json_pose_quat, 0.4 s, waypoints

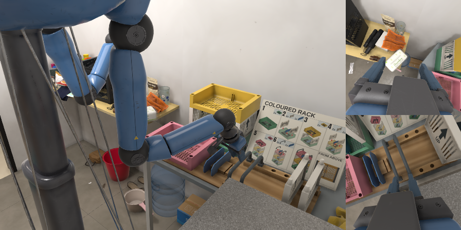R 446 -380 991, 47 -8 -88, -20 -98 -2, 28. L 592 362 1171, 64 9 -77, 14 -99 0, 94. Base. Camera -413 -775 1624, 68 58 -45, 65 -76 0
{"right": {"position": [0.446, -0.380, 0.991], "rotation": [0.017, 0.964, -0.097, 0.247], "gripper": 0.028}, "left": {"position": [0.592, 0.362, 1.171], "rotation": [0.022, -0.937, -0.066, -0.342], "gripper": 0.094}, "base": [0.000, 0.000, 0.000]}

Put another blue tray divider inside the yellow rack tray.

{"right": {"position": [0.515, -0.257, 0.911], "rotation": [-0.004, 0.952, 0.003, 0.307]}, "left": {"position": [0.592, 0.361, 1.172]}}
